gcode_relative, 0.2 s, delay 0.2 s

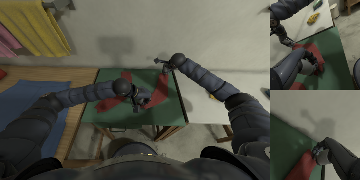R 616 -249 851, 0 0 -100, 98 -20 0, 0, tips 17 45 122, 21 59 125, 4 56 124, -12 55 122, -28 57 110. L 383 -69 851, 0 0 -100, -37 93 0, 0, tips 16 -45 121, 21 -58 124, 4 -57 124, -12 -55 122, -28 -57 110. Base. Head -3 54. Camera 123 -4 1343, 59 -4 -81, -6 -100 0

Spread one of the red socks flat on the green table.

T1 G91 G1 X-0.8 Y-0.4 Z5.2
T1 M100 (ring) 0.0 -1.9 0.0
T2 G91 G1 X0.5 Y0.1 Z5.2 A0.0 B0.0 C0.0 S0.3
